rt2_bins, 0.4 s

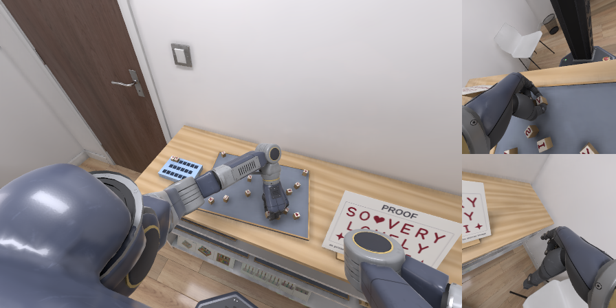R 334 -445 256, 0 0 -100, 68 -73 0, 72, tips 15 -12 123, 15 106 124, 6 44 75, -10 40 66, -22 39 60. L 446 95 31, 0 0 -100, 68 73 0, 4, tips 15 -34 124, 16 -63 125, 6 -43 71, -10 -40 64, -21 -39 57. Base. Head 32 47. Camera 101 42 701, 58 36 -73, 53 -85 0

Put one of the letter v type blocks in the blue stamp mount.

0 128 128 128 128 128 128 65 128 128 128 128 128 128 128 128 128 128 128 128 128 128 128 128 138 164 128 129 144 255 128 128 128 128 128 128 128 128 125 128 128 125 128 128 127 128 128 128 128 128
